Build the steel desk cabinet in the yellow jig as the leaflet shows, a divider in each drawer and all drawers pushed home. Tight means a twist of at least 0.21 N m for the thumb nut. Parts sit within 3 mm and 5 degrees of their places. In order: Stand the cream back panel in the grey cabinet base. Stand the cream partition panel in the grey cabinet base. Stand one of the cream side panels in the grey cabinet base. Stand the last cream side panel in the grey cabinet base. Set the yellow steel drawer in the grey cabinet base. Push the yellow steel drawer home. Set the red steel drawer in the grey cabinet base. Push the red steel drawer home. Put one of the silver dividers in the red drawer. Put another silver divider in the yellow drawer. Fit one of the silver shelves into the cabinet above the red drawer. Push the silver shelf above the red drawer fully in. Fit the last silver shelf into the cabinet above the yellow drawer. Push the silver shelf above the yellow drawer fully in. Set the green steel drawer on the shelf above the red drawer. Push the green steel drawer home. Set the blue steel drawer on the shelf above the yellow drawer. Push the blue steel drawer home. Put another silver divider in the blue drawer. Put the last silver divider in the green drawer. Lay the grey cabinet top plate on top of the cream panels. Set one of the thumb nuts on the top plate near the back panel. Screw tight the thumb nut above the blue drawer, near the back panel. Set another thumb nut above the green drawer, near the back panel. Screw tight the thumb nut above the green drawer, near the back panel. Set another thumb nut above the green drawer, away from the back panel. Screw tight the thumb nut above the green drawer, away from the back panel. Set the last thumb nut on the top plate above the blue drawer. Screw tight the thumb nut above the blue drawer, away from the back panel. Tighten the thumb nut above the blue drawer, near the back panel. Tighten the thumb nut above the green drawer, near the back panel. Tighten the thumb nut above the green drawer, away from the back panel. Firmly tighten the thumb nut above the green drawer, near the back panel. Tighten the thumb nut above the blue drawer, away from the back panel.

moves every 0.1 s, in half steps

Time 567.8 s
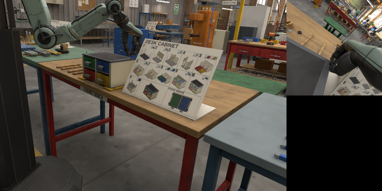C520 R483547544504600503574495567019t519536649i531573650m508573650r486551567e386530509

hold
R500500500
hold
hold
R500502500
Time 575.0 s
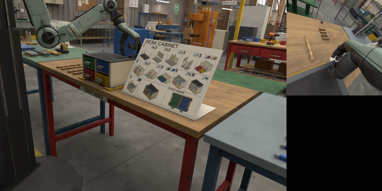C520 R480550552494600500600506496052t520521648i530591650m508591650r487549580e383530516

R475498444
R491498410i500501500
R501502412
R525502473i498493499m499494499
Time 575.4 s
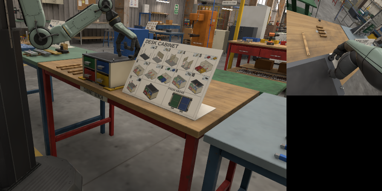C520 R478550538495600501600505496055t520521648i531596650m508592650r487549580e378532511

R544500546m500499499
R515500587i500499500m500501500
R473502583
R464500515
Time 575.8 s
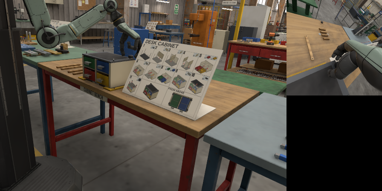C520 R480550552494600500600506496052t520521648i531592650m508592650r487549580e383530516

R474496442
R490498408
R501502412m498491499
R526504475
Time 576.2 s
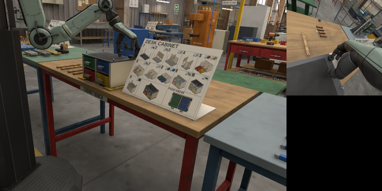C520 R478550537495600501600505496055t520521648i532596650m508593650r487549580e378532511

R544502548i499495500m500499500
R515498585i500499500
R473500581
R462500516
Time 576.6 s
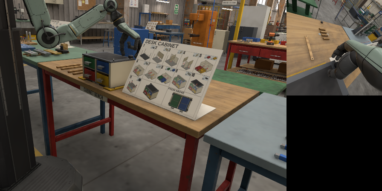C520 R480550552494600500600506496052t520521648i531591650m508592650r487549580e383530516

R475498444
R491498410
R501502412m498491498
R525502473
